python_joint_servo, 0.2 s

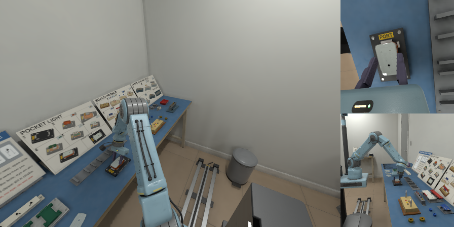R joints 45 47 16 96 -144 -67 -116, 512 -203 49, -1 53 -85, 100 1 0, 44. Torso joints 480. Base. Camera -21 104 691, 38 -76 -52, -90 -44 0
arm.servo_j([0.780, 0.825, 0.284, 1.684, -2.515, -1.163, -2.025])
arm.gripper.move(0.044)
torso.move(0.480)
base.move(0.000, 0.000, 0.000)

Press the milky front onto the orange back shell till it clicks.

arm.servo_j([0.763, 0.832, 0.258, 1.684, -2.495, -1.156, -2.050])
arm.gripper.move(0.034)
